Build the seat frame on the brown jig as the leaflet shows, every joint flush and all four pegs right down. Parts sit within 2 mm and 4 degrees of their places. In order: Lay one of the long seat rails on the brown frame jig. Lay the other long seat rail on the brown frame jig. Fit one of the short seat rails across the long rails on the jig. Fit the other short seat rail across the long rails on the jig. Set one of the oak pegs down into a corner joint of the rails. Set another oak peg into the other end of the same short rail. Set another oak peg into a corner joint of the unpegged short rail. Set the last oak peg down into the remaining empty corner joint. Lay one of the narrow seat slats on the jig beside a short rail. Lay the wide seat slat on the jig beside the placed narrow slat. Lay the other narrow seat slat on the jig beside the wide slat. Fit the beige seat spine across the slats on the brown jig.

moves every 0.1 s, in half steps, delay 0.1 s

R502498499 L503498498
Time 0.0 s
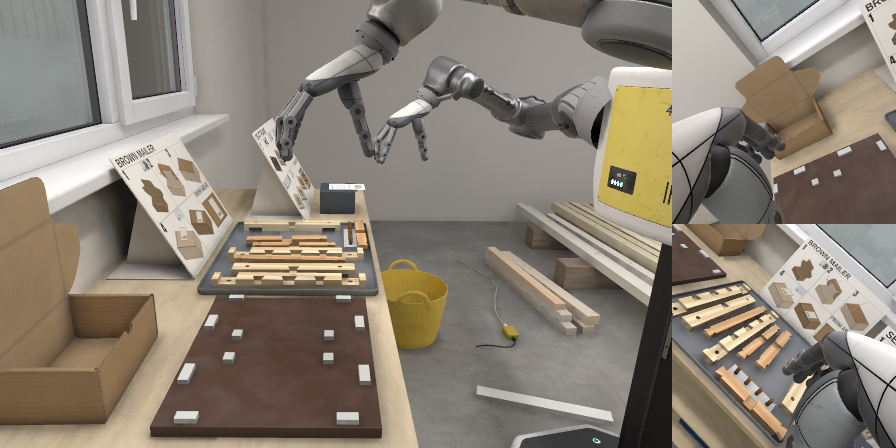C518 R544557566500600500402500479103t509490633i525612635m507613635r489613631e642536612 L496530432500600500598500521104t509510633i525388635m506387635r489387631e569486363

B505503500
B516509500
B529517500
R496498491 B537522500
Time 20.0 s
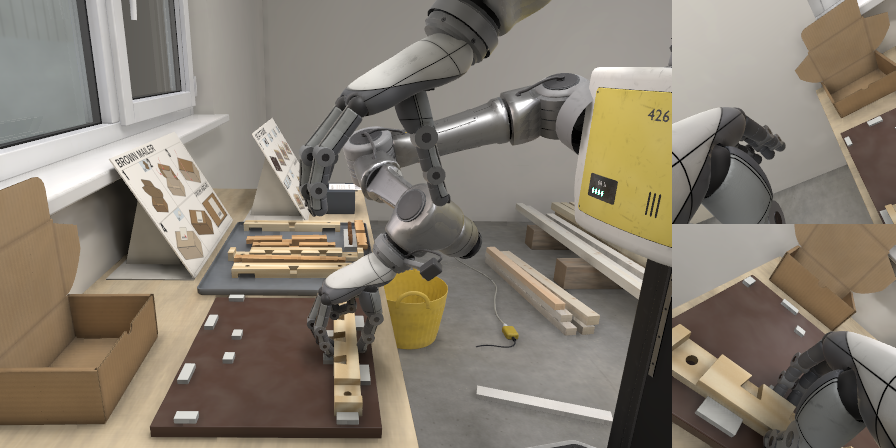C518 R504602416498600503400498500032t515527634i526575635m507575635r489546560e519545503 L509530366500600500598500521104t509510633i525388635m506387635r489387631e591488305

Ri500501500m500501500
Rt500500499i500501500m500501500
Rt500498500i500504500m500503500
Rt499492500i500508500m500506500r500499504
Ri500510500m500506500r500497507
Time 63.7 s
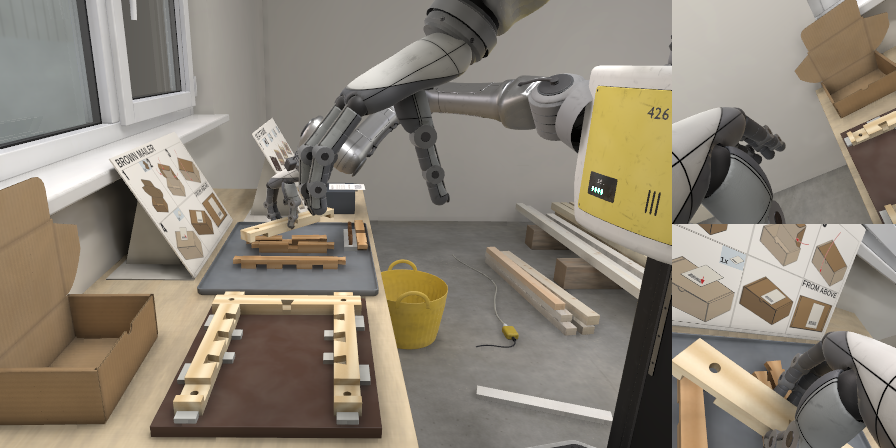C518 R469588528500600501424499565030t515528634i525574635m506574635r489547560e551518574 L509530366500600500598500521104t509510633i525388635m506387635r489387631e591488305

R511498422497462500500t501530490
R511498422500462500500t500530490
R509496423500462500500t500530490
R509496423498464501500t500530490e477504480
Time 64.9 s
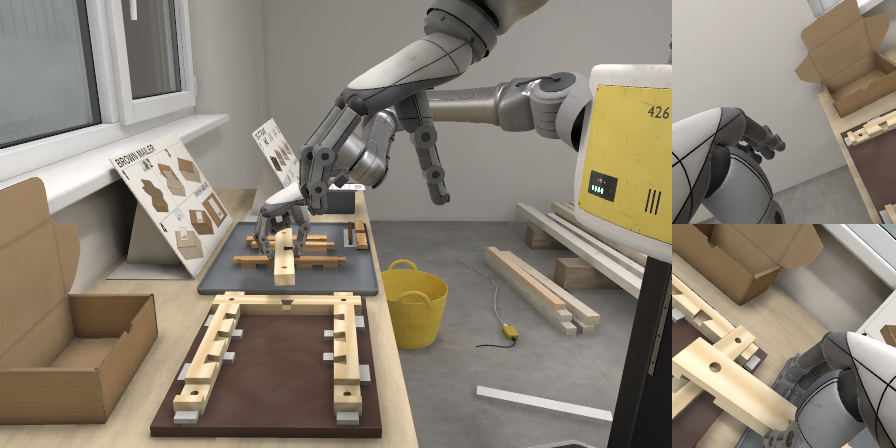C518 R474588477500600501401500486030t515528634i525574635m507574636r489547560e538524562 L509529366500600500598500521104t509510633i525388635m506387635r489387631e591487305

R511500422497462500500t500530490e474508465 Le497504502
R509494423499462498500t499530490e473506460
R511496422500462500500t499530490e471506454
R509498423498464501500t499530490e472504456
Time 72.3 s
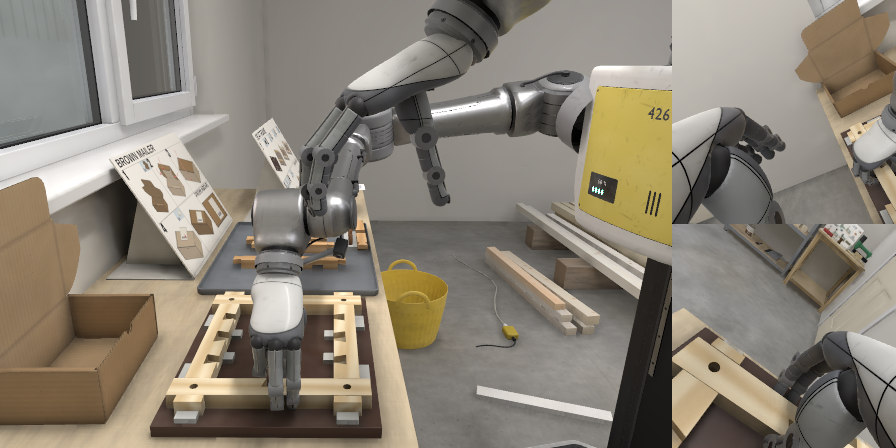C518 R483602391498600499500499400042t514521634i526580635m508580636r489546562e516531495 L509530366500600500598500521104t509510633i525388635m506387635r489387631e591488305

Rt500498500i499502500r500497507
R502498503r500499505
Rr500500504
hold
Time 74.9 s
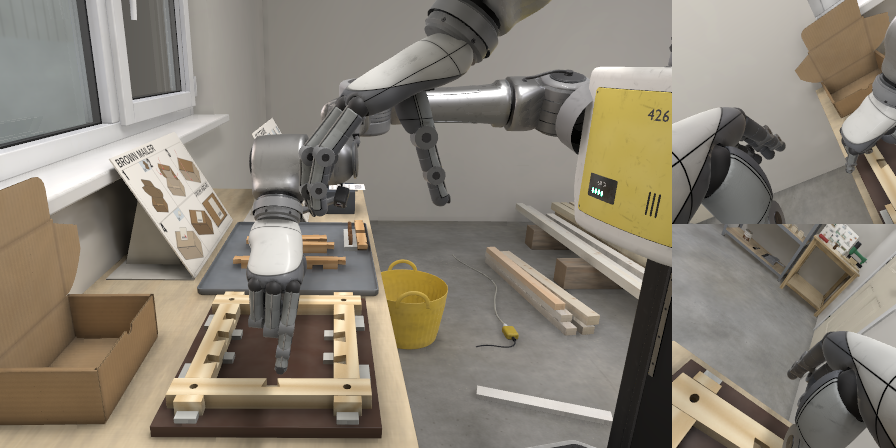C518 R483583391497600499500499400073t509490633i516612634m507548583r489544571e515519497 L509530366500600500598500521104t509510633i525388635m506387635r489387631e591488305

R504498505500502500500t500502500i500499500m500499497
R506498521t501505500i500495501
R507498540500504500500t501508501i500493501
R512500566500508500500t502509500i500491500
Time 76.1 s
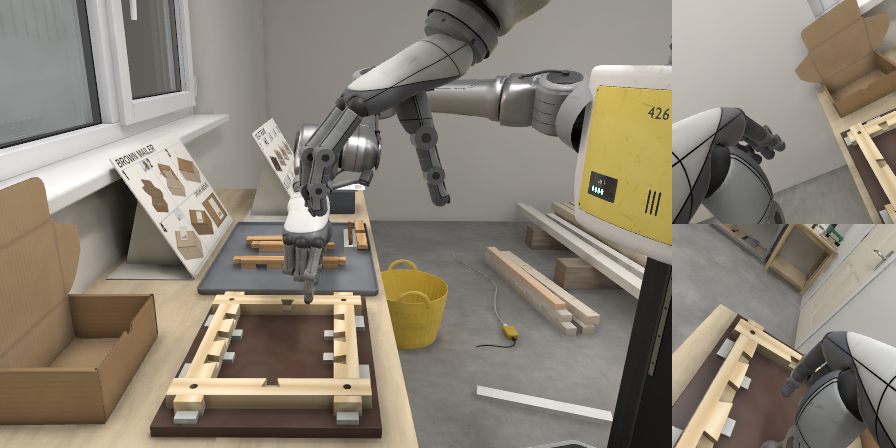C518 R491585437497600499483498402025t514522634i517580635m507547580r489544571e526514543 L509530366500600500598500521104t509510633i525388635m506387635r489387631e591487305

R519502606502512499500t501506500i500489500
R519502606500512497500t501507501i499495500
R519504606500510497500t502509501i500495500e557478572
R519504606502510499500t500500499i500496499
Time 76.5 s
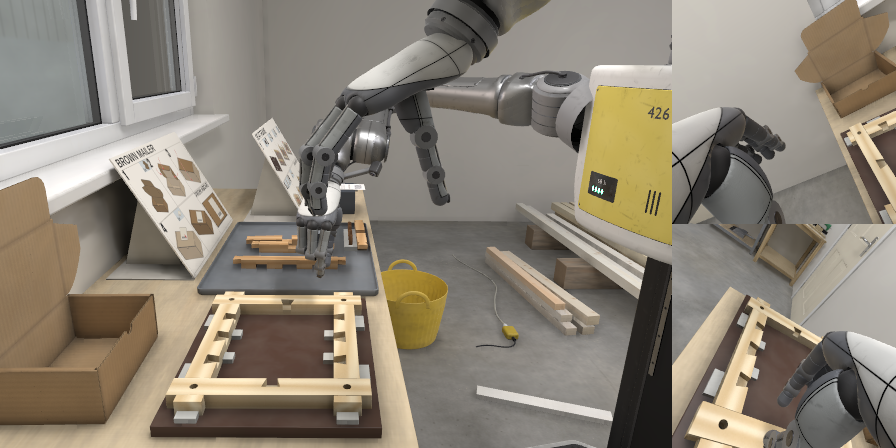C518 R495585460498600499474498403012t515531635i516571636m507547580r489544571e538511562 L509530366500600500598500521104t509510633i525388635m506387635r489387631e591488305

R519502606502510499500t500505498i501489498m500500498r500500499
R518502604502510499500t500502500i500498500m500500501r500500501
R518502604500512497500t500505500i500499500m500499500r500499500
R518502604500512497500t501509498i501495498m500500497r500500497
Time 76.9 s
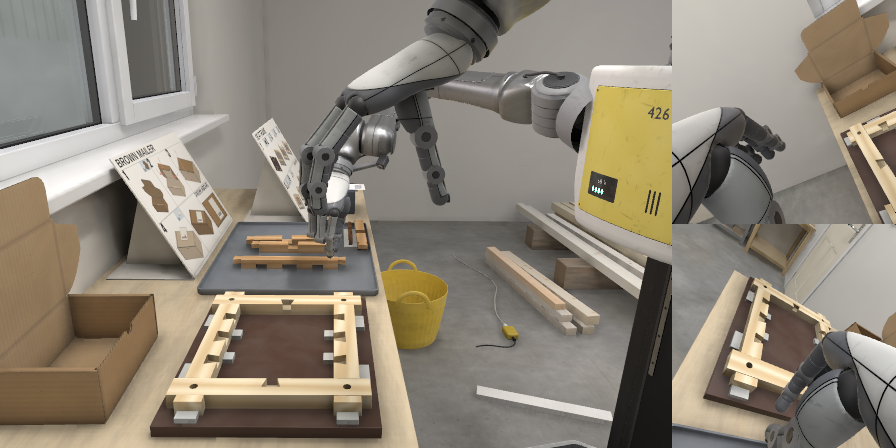C518 R499586483498600499466499406005t516534634i517565635m507547580r489543571e554506576 L509530366500600500598500521104t509510633i525388635m506387635r489387631e591488305

R518502604502510499500t500500501i500502500m500501500r501500500
R520502603502510499500i499504501m500500501r500500501
R520502603502512499500t499496501m500500502
R518502604502512499500
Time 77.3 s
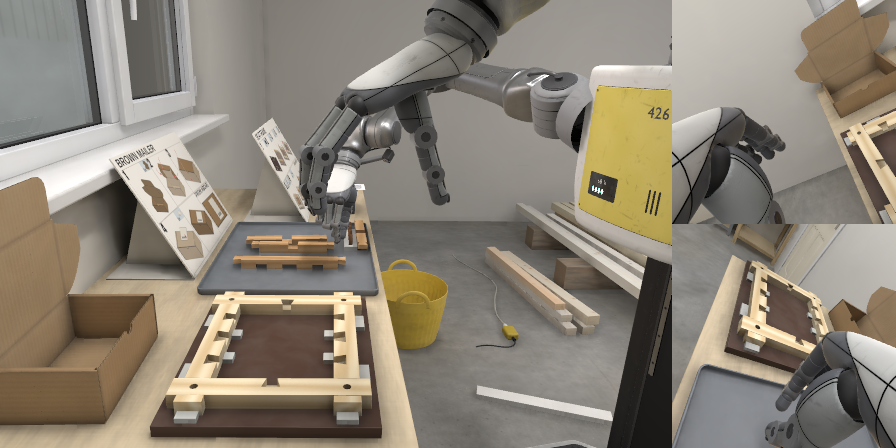C518 R503587506499600499459499409005t516535635i517566635m507547580r489543571e570500585 L509530366500600500598500521104t509510633i525388635m506387635r489387631e591488305

R519502606502510499500
R520502603500510497500
R519502601500512497500
R517504595502510499500
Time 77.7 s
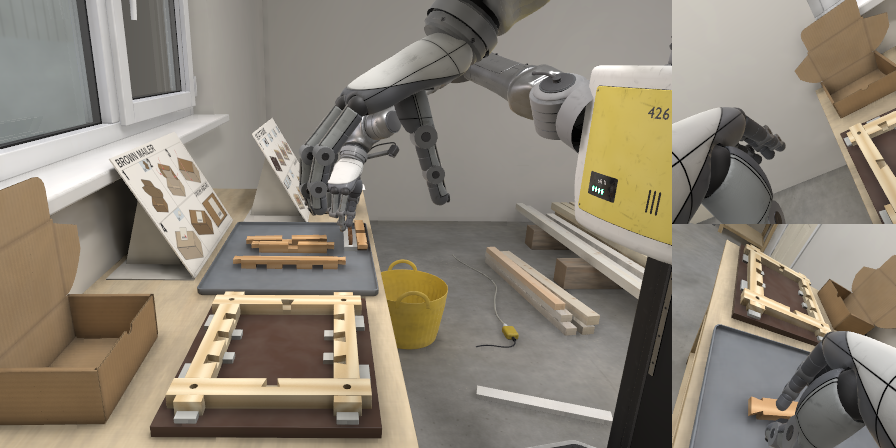C518 R506588525499600499452499412006t516534634i517566635m507547580r489543571e581495588 L509530366500600500598500521104t509510633i525388635m506387635r489387631e591488305

R517508585502508499500
R513516568502508499500
R510524550502506499500
R506526528
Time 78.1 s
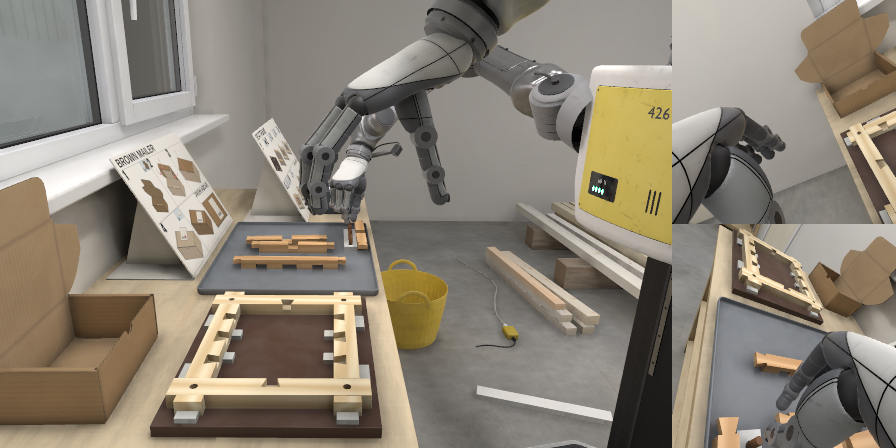C518 R509591542500600499447499415006t516534634i517566635m507547580r489543571e589492589 L509529366500600500598500521104t509510633i525388635m506387635r489387631e591488305

R503522510
R503512500
hold
hold
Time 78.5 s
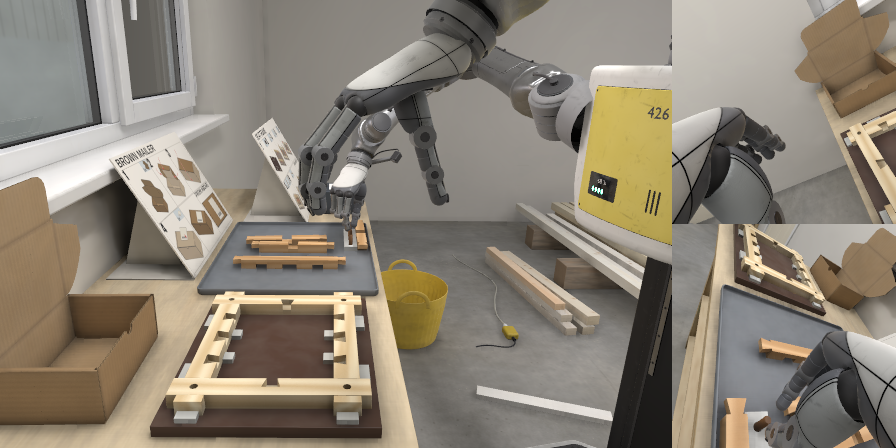C518 R510595545500600500446500416006t516534634i517566635m507547580r489543571e588493589 L509530366500600500598500521104t509510633i525388635m506387635r489387631e591488305

hold
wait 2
R500498497
R501498494
hold
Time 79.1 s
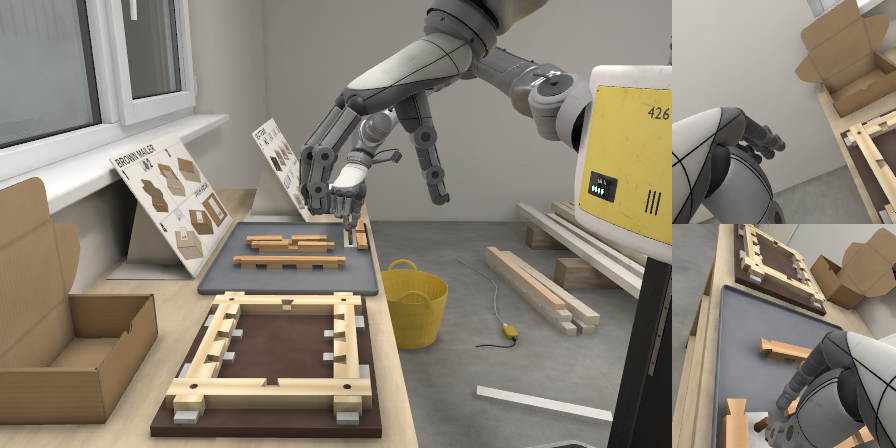C518 R510595544500600500446500416006t516534634i517566635m507547580r489543571e588493589 L509530366500600500598500521104t509510633i525388635m506387635r489387631e591488305

hold
hold
R502514499
R502528499
R502530499
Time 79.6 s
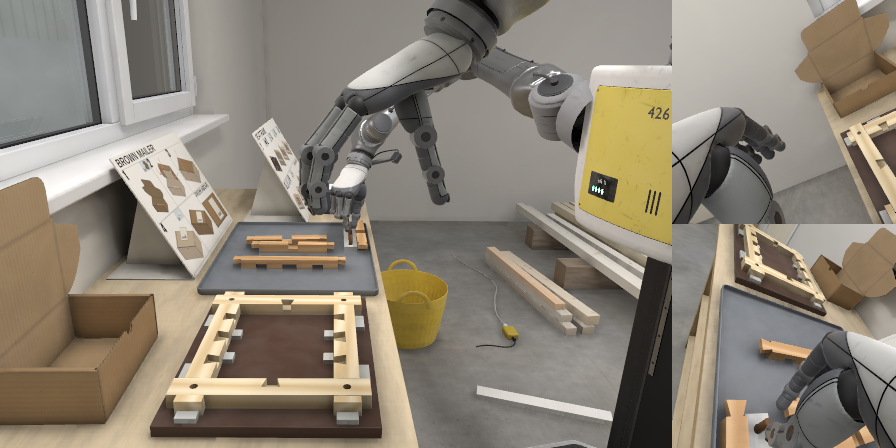C518 R510597544500600500446500416006t516534634i517566635m507547580r489543571e586494589 L509529366500600500598500521104t509510633i525388635m506387635r489387631e591488305

R502522499
R503510500
hold
hold
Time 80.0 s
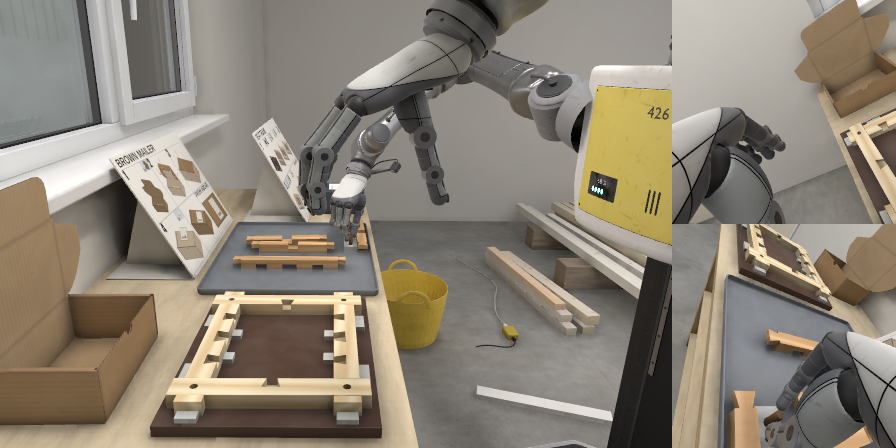C518 R510602544500600500446500416006t516534634i517566635m507547580r489543571e585496589 L509530366500600500598500521104t509510633i525388635m506387635r489387631e591488305

Rt500501500
Rt501505500i501497500
hold
Ri500496500
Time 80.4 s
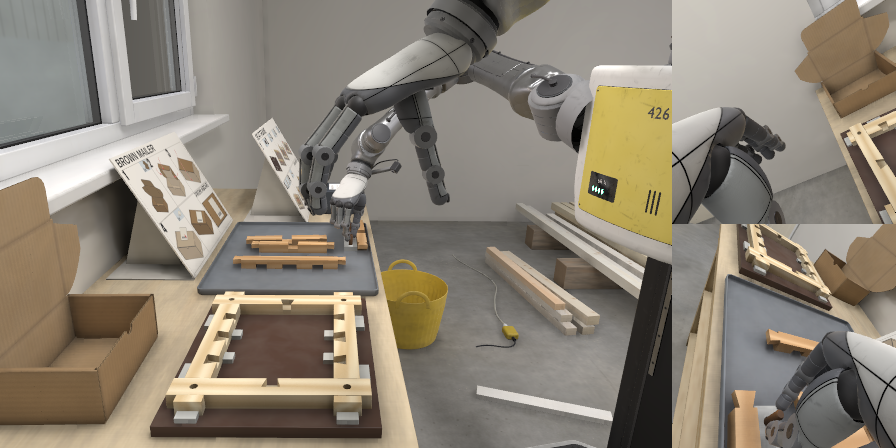C518 R510601544500600500446500416002t516537634i517565635m507547580r489543571e585496589 L509530366500600500598500521104t509510633i525388635m506387635r489387631e591488305

Rt501504500i500497500
Rt500502500i500498500
Rt500504499i500496499
Rt501509497i502491497m500500497r500500497
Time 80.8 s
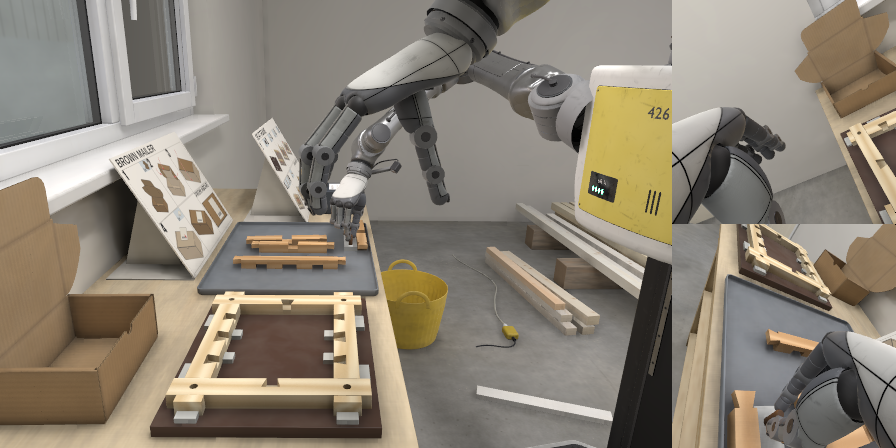C518 R510601544500600500446500416000t517539634i517563636m507547580r489543571e585496589 L509530366500600500598500521104t509510633i525388635m506387635r489387631e591488305

Rt501513495i502487495
Rt501512495m500500496r500500497
Rt501513495i502486495m500500497r500500497
Rt501513496m500500497r500500497
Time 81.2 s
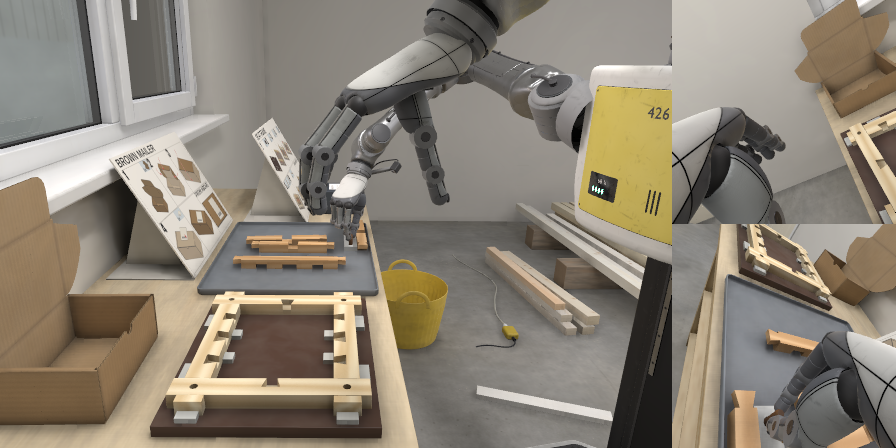C518 R510601544500600500446500416000t517540634i517561635m507547576r489543567e585496589 L509530366500600500598500521104t509510633i525388635m506387635r489387631e591488305

Rt501513496i502487496m500500497r500500497
R502496499t501514496m500500497r500501497
R502480499t501514495i502487495m500500497r500501497
R502462496t501514495m500500497r500501497
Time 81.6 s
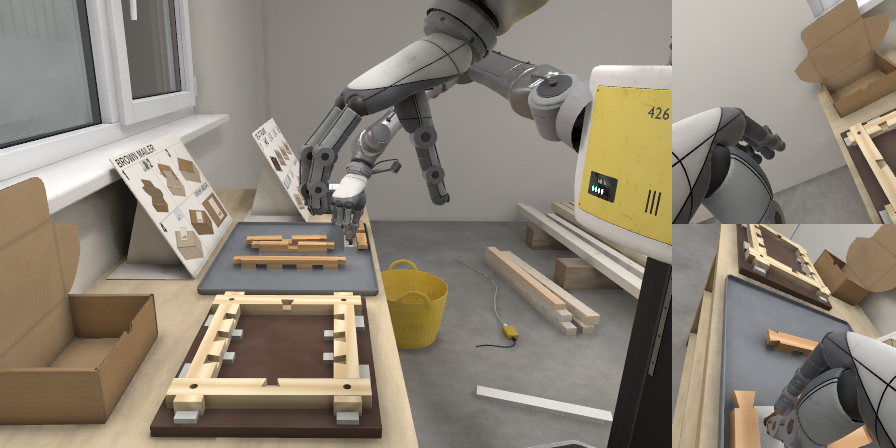C518 R509600544500600500446500416000t517541634i517561635m507548572r489544563e585495589 L509530366500600500598500521104t509510633i525388635m506387635r489387631e591488305

R498440487t501513495m500500497r500501498
R493428470t500513495m500500497
R481436444t500513495m500501498r500502499
R471458419t500514495
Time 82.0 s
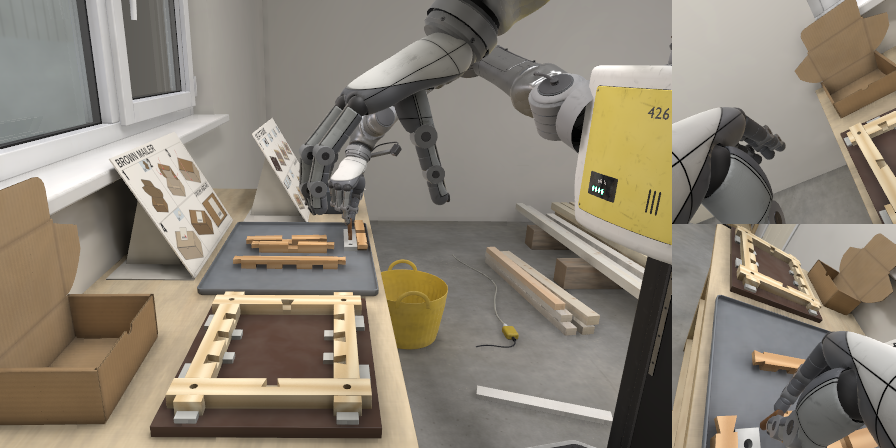C518 R507587538500600500446500416000t517540634i517561635m507548569r489546561e588492589 L509529366500600500598500521104t509510633i525388635m506387635r489387631e591488305

R466478405t500514495
R465490401t500514495m500500499e436524485
R467496400t500514495
R467496400t500514495
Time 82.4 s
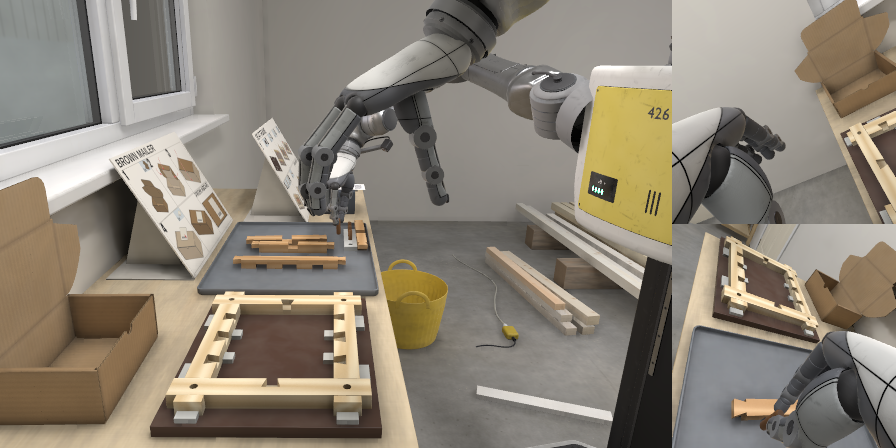C518 R499584517501600500446501416000t517540634i517561635m507549568r489547560e576497586 L509530366500600500598500521104t509510633i525388635m506387635r489387631e591488305

R468500401t500514495
R465500401t500514495
R465498401t500514495
R465498401t500514495e422528453
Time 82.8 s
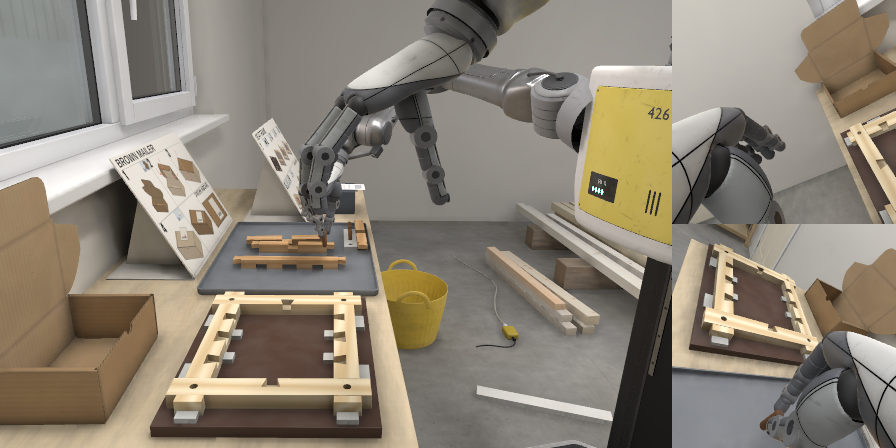C518 R492584499501600500446501416000t517540634i517561635m507549567r489547560e564502582 L509530366500600500598500521104t509510633i525388635m506387635r489387631e591488305

R465498401t500514496
R465498401t500514496
R467500400t500514495
R465500401t500514495
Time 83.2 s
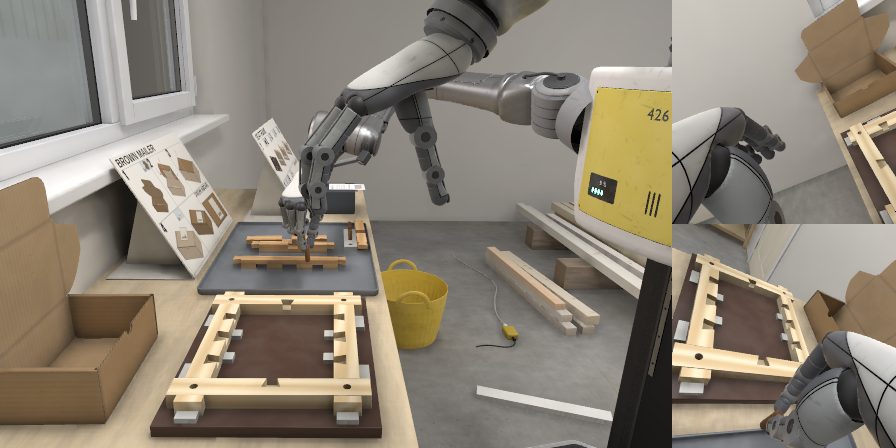C518 R484584475501600500446500416000t517540634i517561635m507549567r489547560e543510567 L509530366500600500598500521104t509510633i525388635m506387635r489387631e591488305

R465498401t500514495
R467498402t500513495
R467500402t500513495
R464500402t500513495e445520414
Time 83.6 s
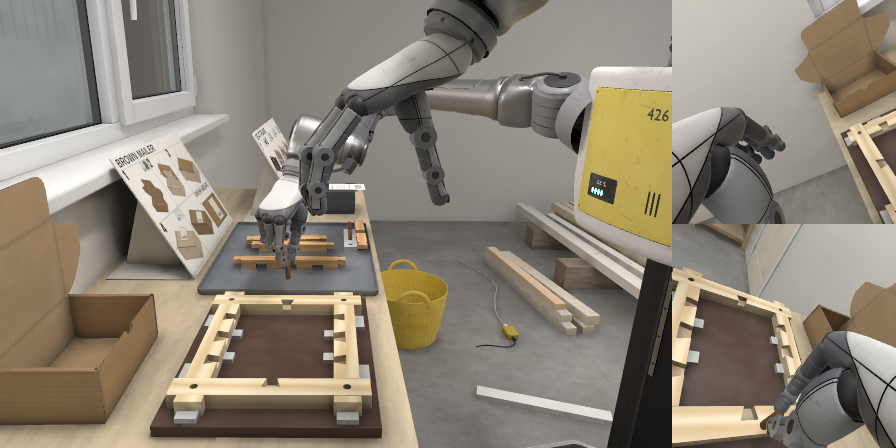C518 R477584456501600500446500416000t517540634i517561635m507549567r489547560e533514556 L509530366500600500598500521104t509510633i525388635m506387635r489387631e591488305

R464498402t500513496e449516409
R467498402t500513496e455512407
R467500402t500513496
R465500404t500514495
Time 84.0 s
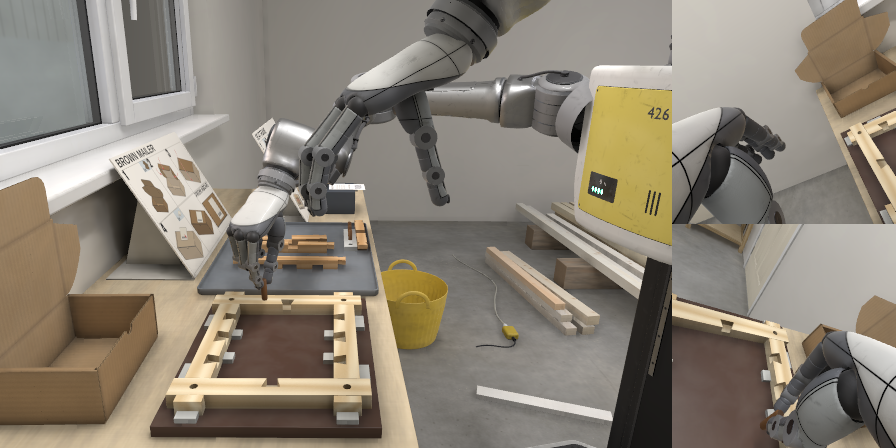C518 R469584434501600500446500416000t517540634i517561635m507549567r489547560e522517536 L509530366500600500598500521104t509510633i525388635m506387635r489387631e591488305

R465498404t500514495
R465500404t500514495
R465500404t500513495
R466502405t500513495
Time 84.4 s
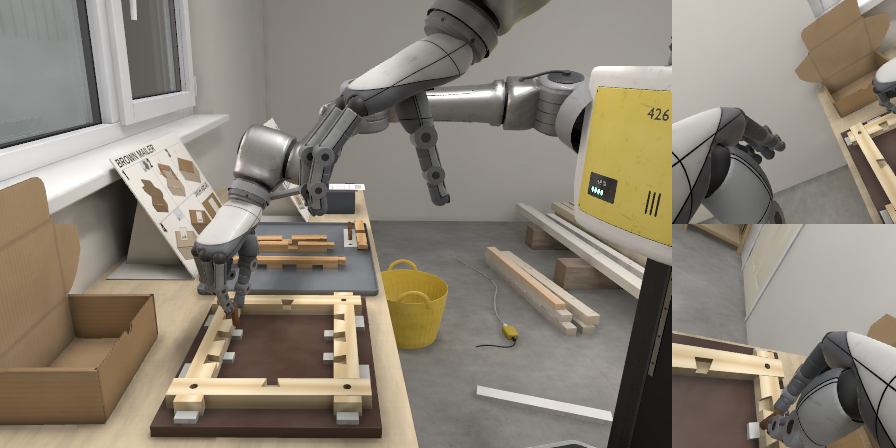C518 R460584410501600500446501416000t517540634i517561635m507549567r489547560e515520509 L509530366500600500598500521104t509510633i525388635m506387635r489387631e591488305

R469504413t500513495e496508385
R472508423t500513496e505514396
R478516441t500513496e507522410
R484526459t500513496
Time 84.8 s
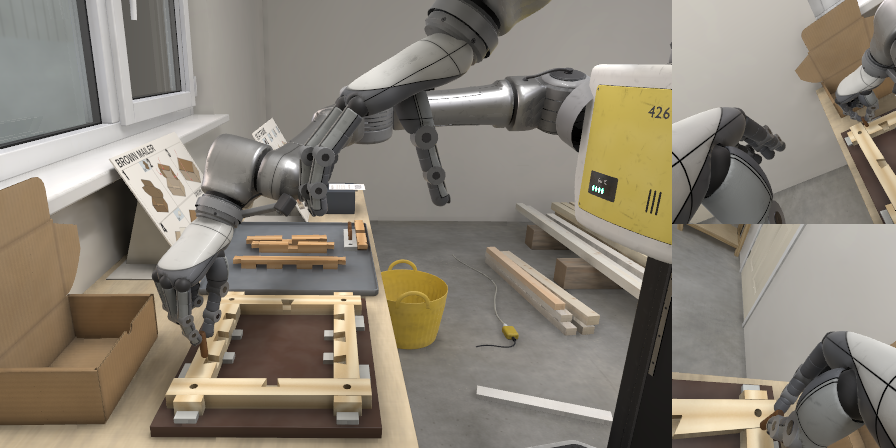C518 R454587393501600500446501416000t517540634i517561635m507549567r489547560e516523487 L509530365500600500598500521104t509510633i525388635m506387635r489387631e591487305

R490524480t500514495
R496524495t500514495
R500512503t500514495
R502504503t500513495
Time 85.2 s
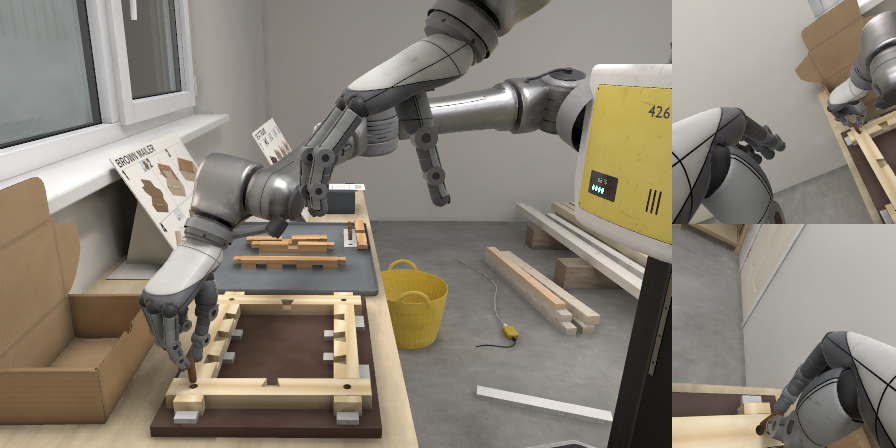C518 R452591390500600500446500416000t517540634i517561635m507549567r489547560e517526482 L509530366500600500598500521104t509510633i525388635m506387635r489387631e591487305

Rt499513496
Rt499513496
Rt499513496
Rt499514495
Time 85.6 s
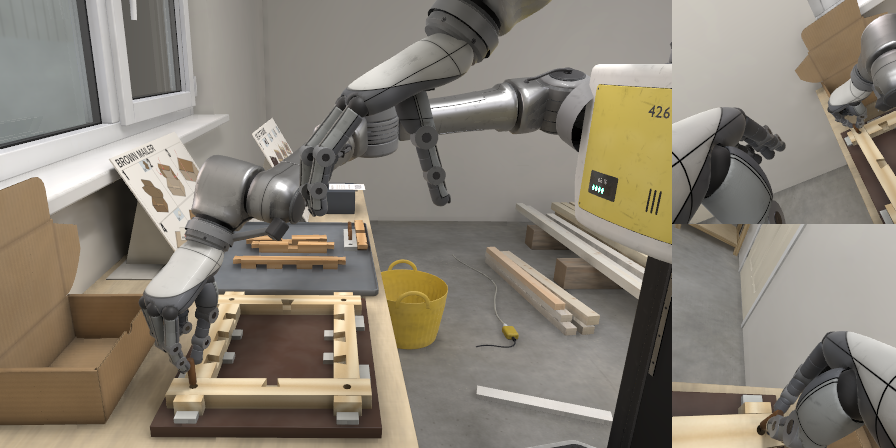C518 R452591390500600500446500416000t517540634i517561635m507549567r489547560e517526482 L509530366500600500598500521104t509510633i525388635m506387635r489387631e591487305

R502498506t499514495
R503498508t499514495
Rt499513495
Rt499513495
Rt499513495
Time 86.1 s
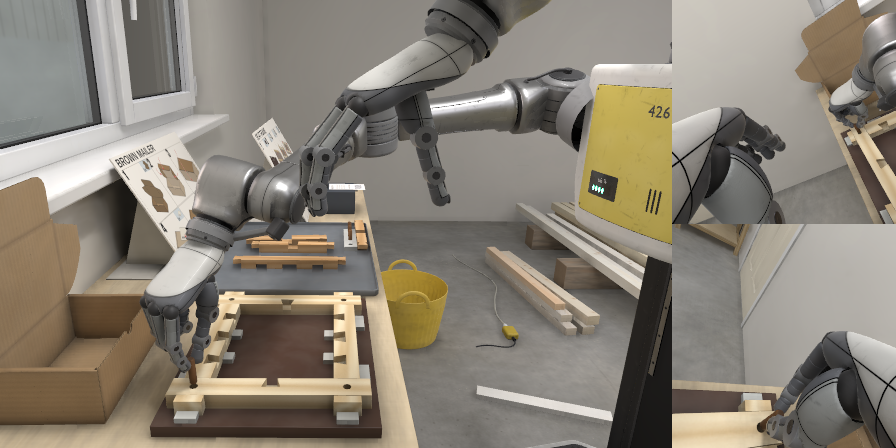C518 R452591390500600500446500416000t517540634i517561635m507549567r489547560e517526483 L509530366500600500598500521104t509510633i525388635m506387635r489387631e591487305

Rt499513496
R502500503t499513496
R502502503t499514496
R500506503t499514495
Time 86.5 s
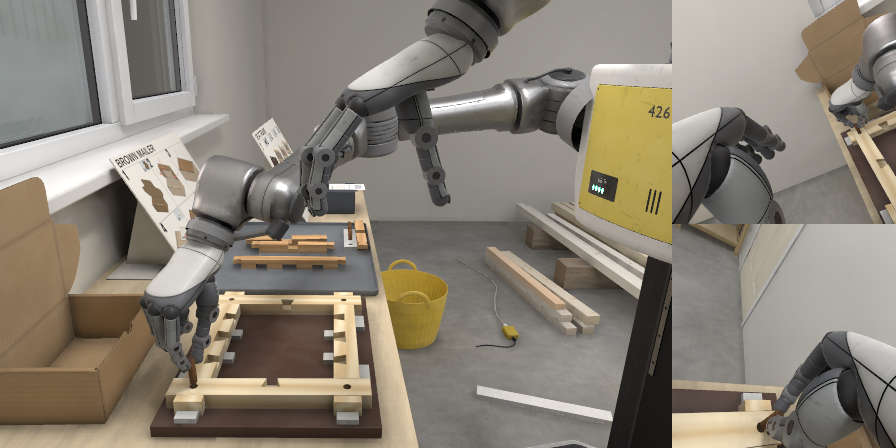C518 R452591390500600500446500416000t517540634i517561635m507549567r489547560e517526483 L509530366500600500598500521104t509510633i525388635m506387635r489387631e591487305

Rt499514495
R501502502t499514495
R506500501t499513495
R507500502t499513495
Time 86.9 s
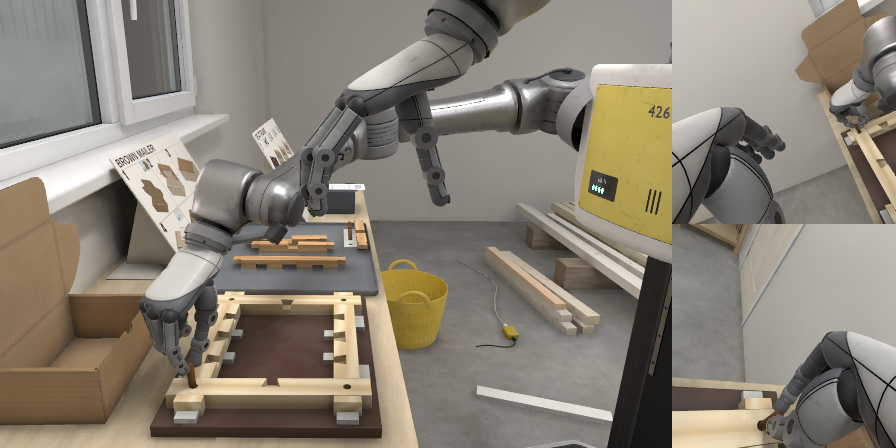C518 R452593390500600500446500416000t517540634i517561635m507549567r489547560e517527482 L509530366500600500598500521104t509510633i525388635m506387635r489387631e591487305

R504500505t499513495
R502500506t499513496
R501500504t499513496
R500502503t499513496
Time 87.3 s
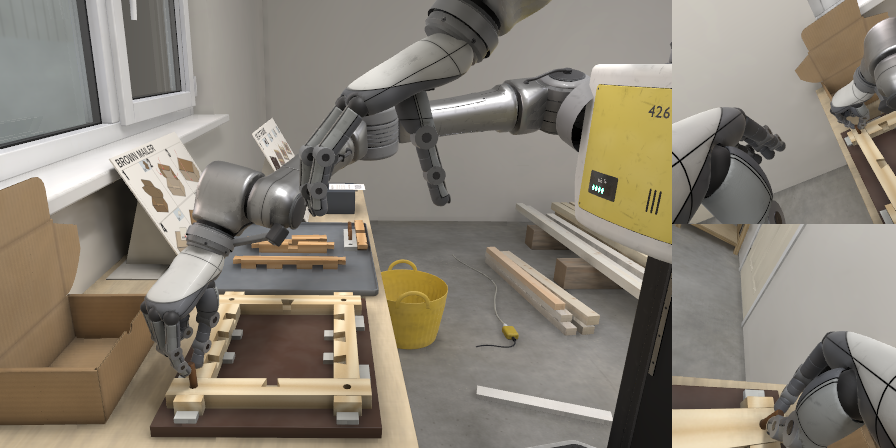C518 R452593391500600500446500416000t517540634i517561635m507549567r489547560e517528483 L509530366500600500598500521104t509510633i525388635m506387635r489387631e591487305

R503506500t499514495
R504508499t499514495
R504508502t499514495
R502508503t499513495
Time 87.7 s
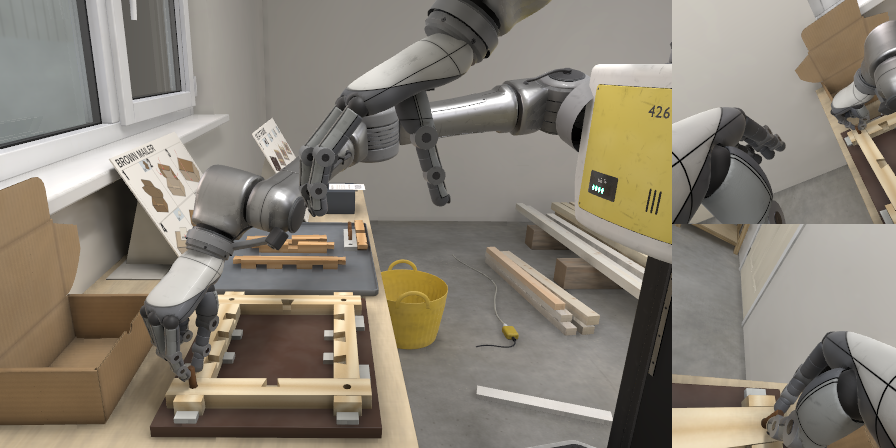C518 R452595390500600500446500416000t517540634i517561635m507549567r489547560e517529482 L509530366500600500598500521104t509510633i525388635m506387635r489387631e591487305

R502508503t499513495
R504508502t499513496
R502508503t499513496
R502508503t499514496
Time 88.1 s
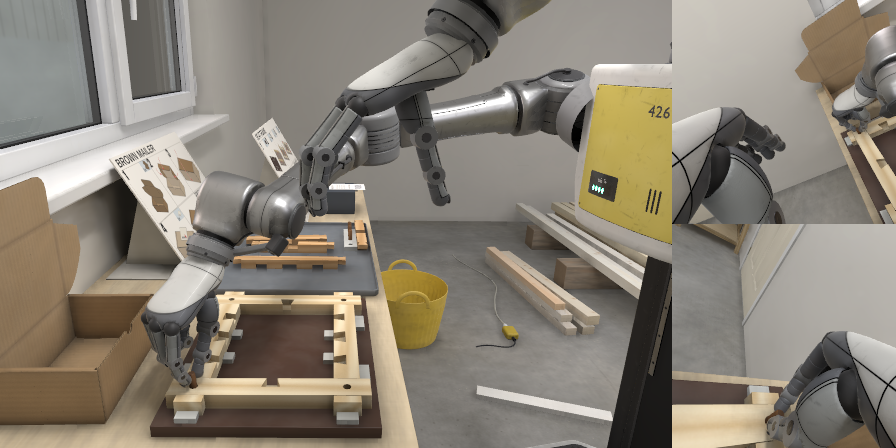C518 R452597390500600500446500416000t517540634i517561635m507549567r489547560e517530482 L509530366500600500598500521104t509510633i525388635m506387635r489387631e591487305

Rt499514495
Rt499514495
Rt499514495
Rt499513495
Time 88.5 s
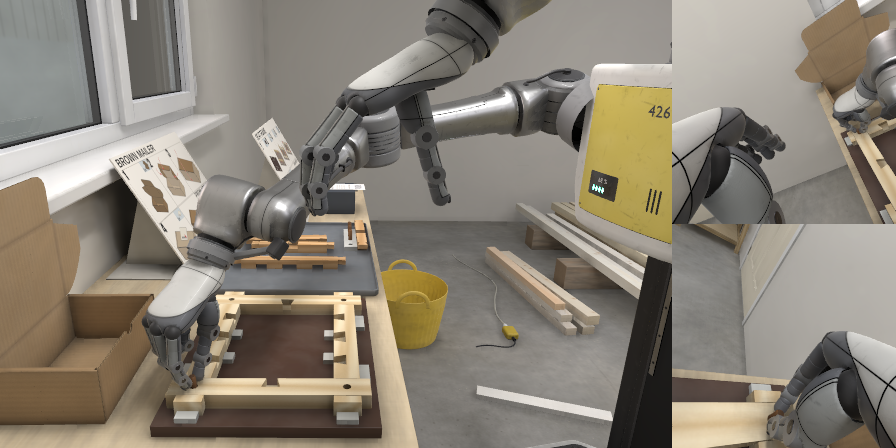C518 R452598391500600500446500416000t517540634i517561635m507549567r489547560e518531482 L509530366500600500598500521104t509510633i525388635m506387635r489387631e591487305

Rt499508497i501492497
Rt500501500i500499500
R502498503t500500501i500501500
Rt500499500
Ri500501500
Rt500499499i500501500
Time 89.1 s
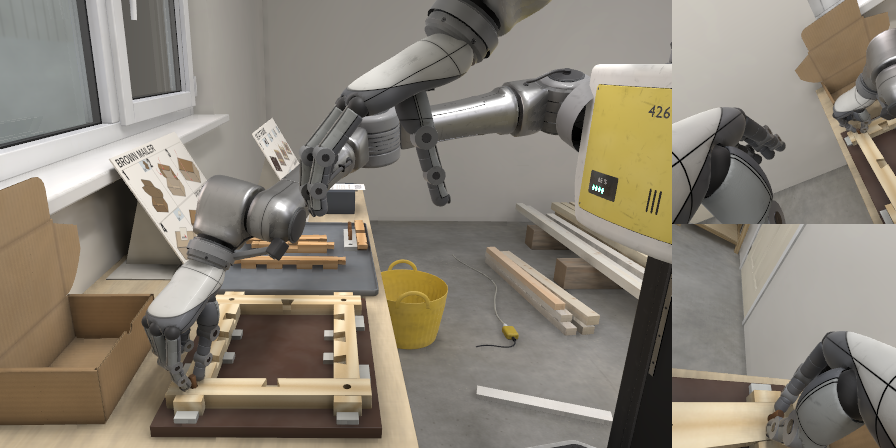C518 R452598391500600500446500416001t516538635i517562635m507549567r489547560e518531482 L509530366500600500598500521104t509510633i525388635m506387635r489387631e591487305

Rt499497500i499504500
Rt499494500i499508500m500500502r500498504
Ri499506500m500498508r500497507
Rm500499505r500497507
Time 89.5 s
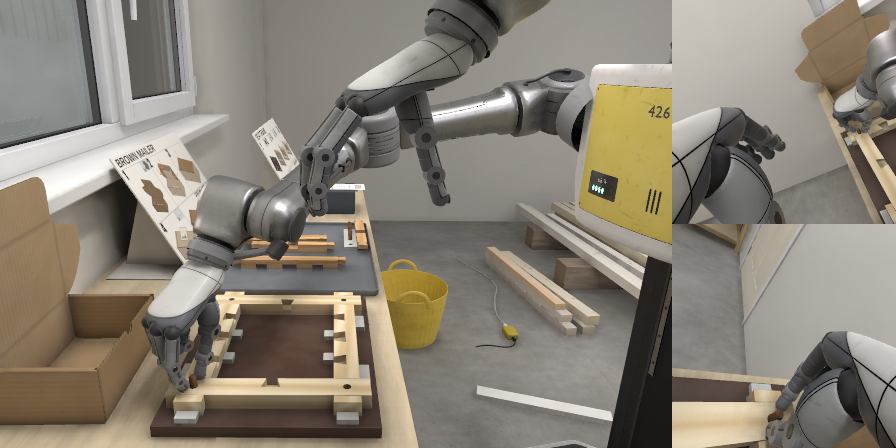C518 R452598391500600500446500416008t516534634i517568635m507548569r489545563e518531482 L509530366500600500598500521104t509510633i525388635m506387635r489387631e591487305

Rm499499508r500499506
Rr500500504
R502496503m500500505
R502494503
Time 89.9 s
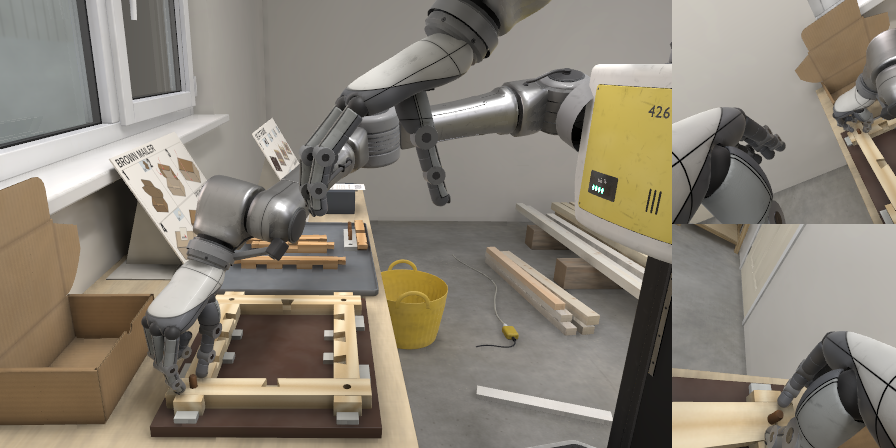C518 R452598391500600500446500416010t515532634i516570635m507546577r489543570e518531482 L509530366500600500598500521104t509510633i525388635m506387635r489387631e591487305

R504486502m500501502r500500501
R504470502
R506456515
R518452544e488464557
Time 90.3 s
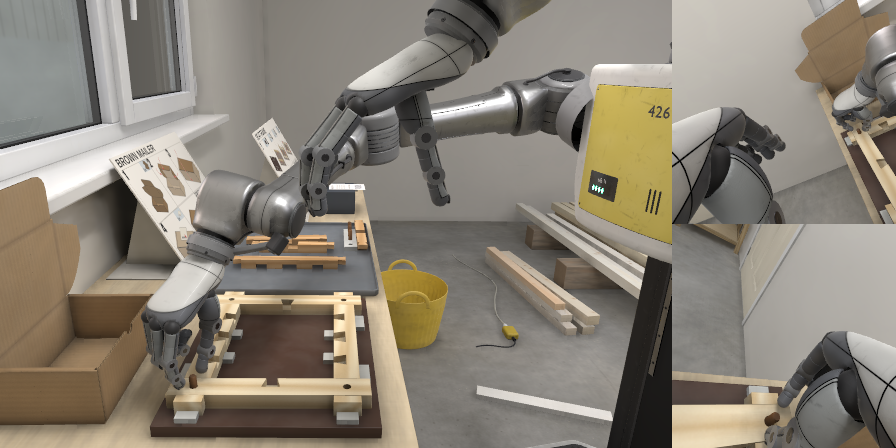C518 R452594391500600500446500416011t515532634i516570635m507547580r489544571e517528484 L509530366500600500598500521104t509510633i525388635m506387635r489387631e591487305

R528460574t500502500i500498500
R534476595i500499500
R537490602t501506499i501494499m500500499r500500498
R538498604t500501500i500499500m500499500r500499500
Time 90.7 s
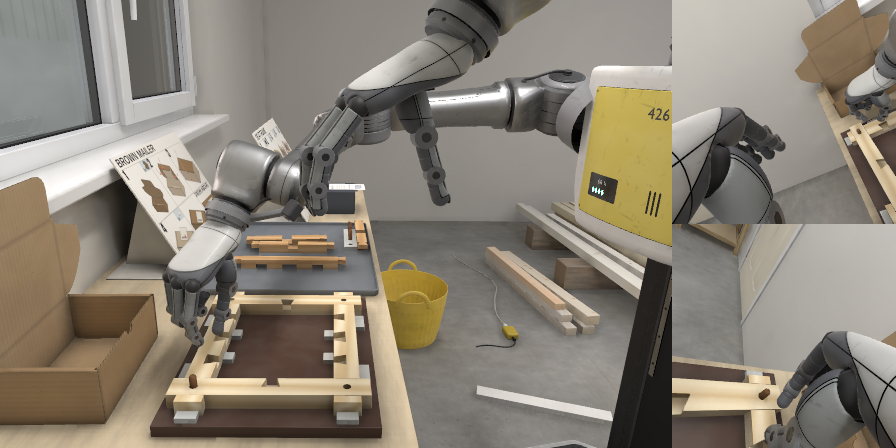C518 R457587404499600500446499416009t516533634i516569635m507547580r489544571e515522501 L509529366500600500598500521104t509510633i525388635m506387635r489387631e591487305

R538500604t500502500i500498500r501500500
R538500604t499498501i499502501m500500501r500500501e521488597
R538500604t500501500i500498500e525484594 Le496504501
R538500604t500499500i500499500
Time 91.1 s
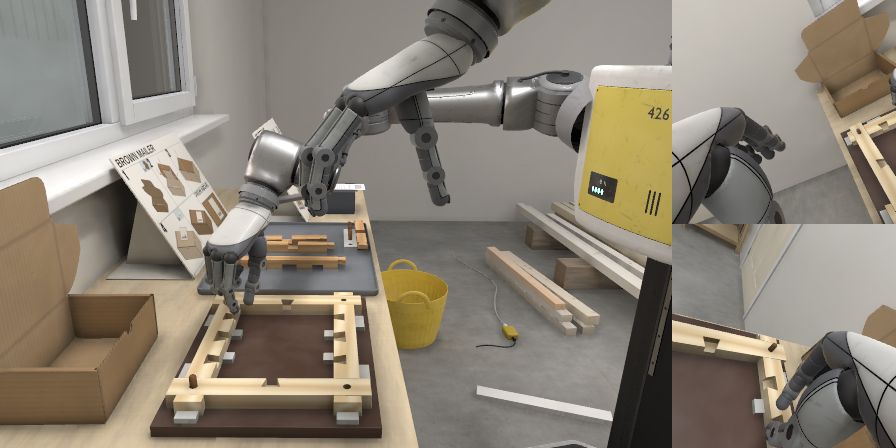C518 R465587428499600500446499416006t516535634i516568636m507547580r489543571e520519530 L509529366500600500598500521104t509510633i525388635m506387635r489387631e591487305

R538504604i500499500
R537498602i500501500
R538500604
R538500604
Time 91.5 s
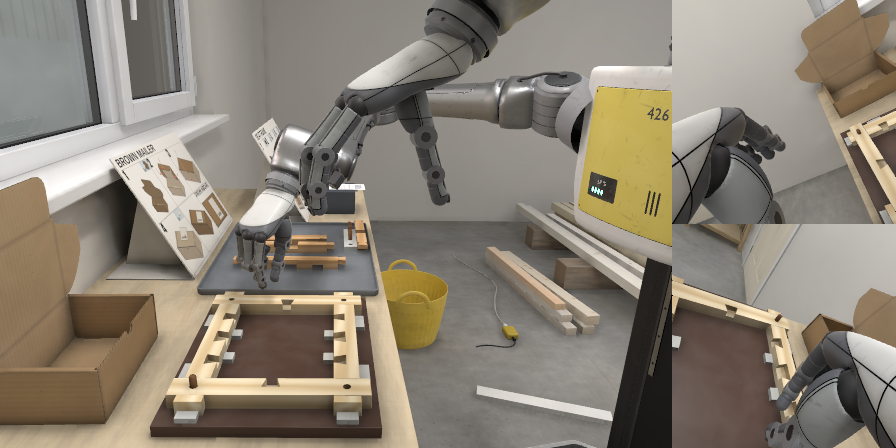C518 R472587448499600500446499416006t516534634i517566635m507547581r489543571e527518546 L509530366500600500598500521104t509510633i525388635m506387635r489387631e591488305

R537502602e554474575
R539500601
R539500601
R537500602
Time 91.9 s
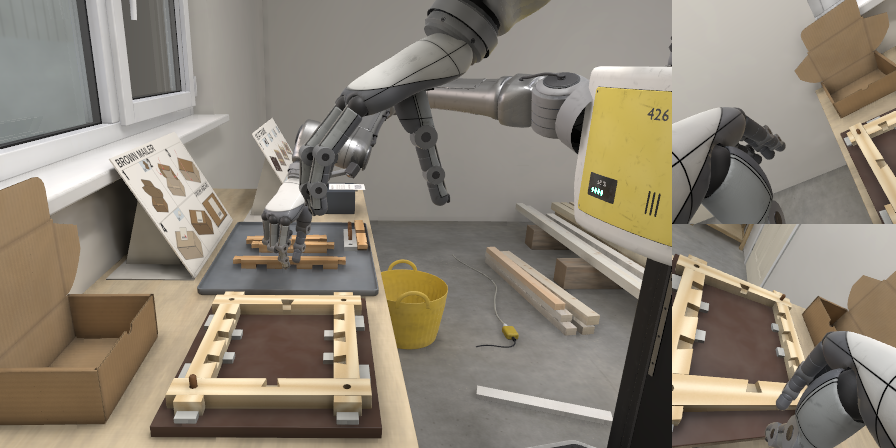C518 R480587469499600500446499416006t516534634i517567635m507547581r489543571e539513563 L509530366500600500598500521104t509510633i525388635m506387635r489387631e591488305

R537500602
R539500601
R539500601
R537500602
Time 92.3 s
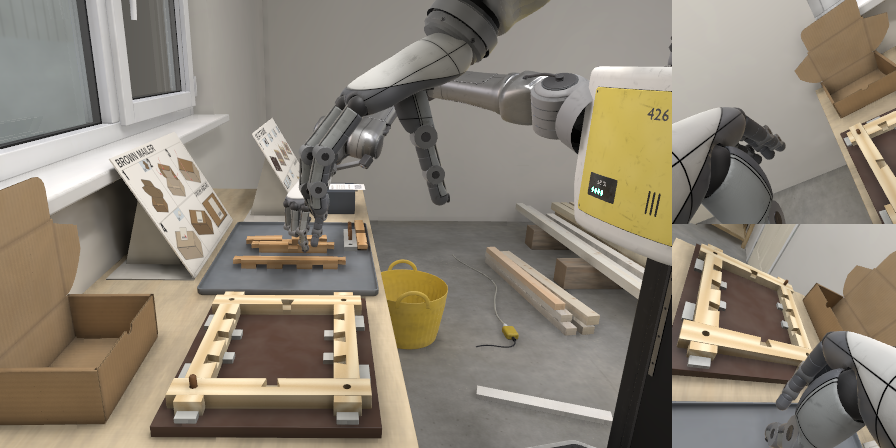C518 R489587494499600500446499416006t516534634i517567635m507547581r489543571e559505579 L509530366500600500598500521104t509510633i525388635m506387635r489387631e591488305

R537498602
R537500602
R539500601
R537498600
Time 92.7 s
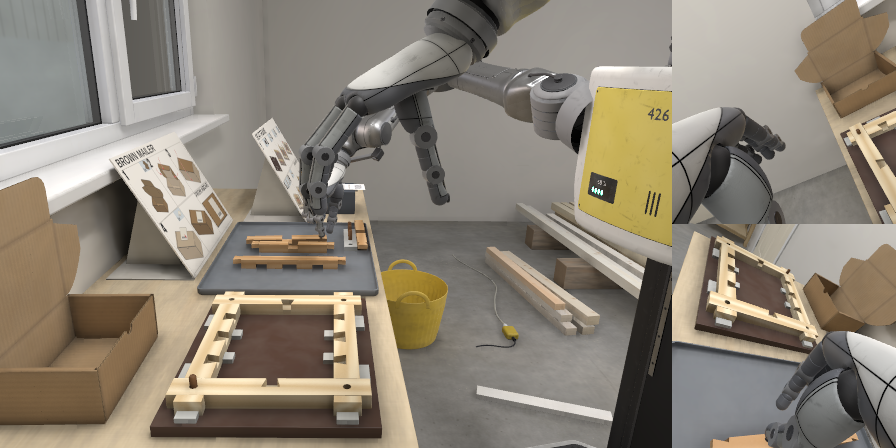C518 R495587513499600499446499416006t516534634i517567635m507547581r489543571e571500585 L509530366500600500598500521104t509510633i525388635m506387635r489387631e591488305

R536498601
R536498601
R536502598
R534506592
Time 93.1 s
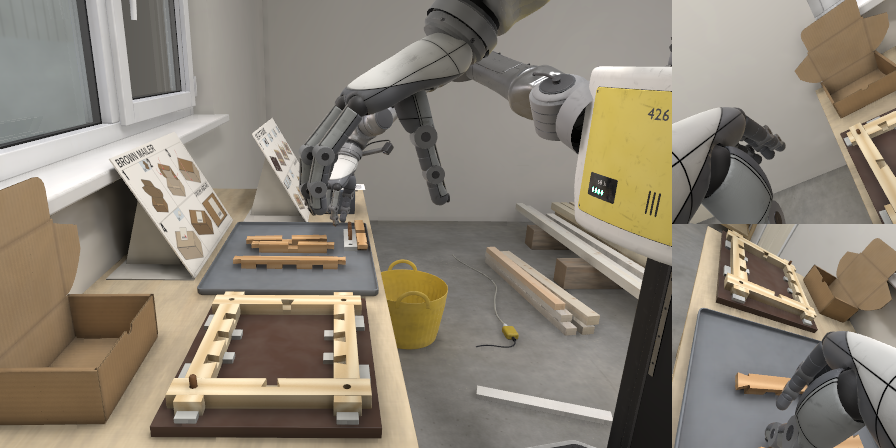C518 R504587537499600499446499416006t516534634i517567635m507547581r489543571e587493589 L509530366500600500598500521104t509510633i525388635m506387635r489387631e591488305

R529512578
R522522559
R514528539
R506526518
